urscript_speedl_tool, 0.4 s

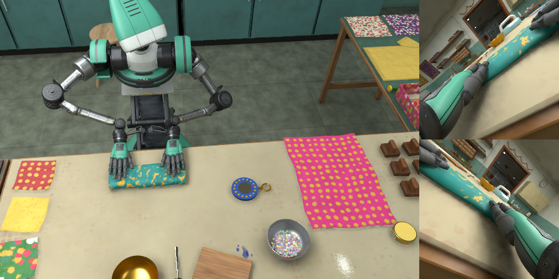R -368 1443 1072, 5 88 -47, 8 -48 -88, 30, tips 56 104 73, 26 144 96, 4 154 102, -18 145 97, -40 123 85. L -155 1442 1091, 5 88 -48, -8 48 87, 29, tips 55 -104 73, 27 -144 97, 4 -154 102, -18 -145 97, -40 -122 85. Base. Camera 2270, 1 75 66, 100 -1 0

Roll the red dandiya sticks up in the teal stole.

speedl(in_tool([-0.002, -0.055, -0.029, 0.00, 0.00, 0.00]), a=5) # right
rq_move(176) # right
set_thumb([0.001, 0.001, 0.003]) # right
set_index([0.000, 0.000, 0.000]) # right
set_middle([0.000, 0.000, 0.000]) # right
set_ring([0.000, 0.000, 0.000]) # right
set_little([0.000, 0.000, 0.000]) # right
speedl(in_tool([-0.001, 0.055, -0.027, 0.00, 0.00, 0.00]), a=5) # left
rq_move(175) # left
set_thumb([0.001, 0.000, 0.000]) # left
set_index([0.000, 0.000, 0.000]) # left
set_middle([0.000, -0.002, -0.008]) # left
set_ring([0.000, 0.000, 0.000]) # left
set_little([0.000, 0.000, 0.000]) # left
set_base([0.000, 0.000, 0.000])
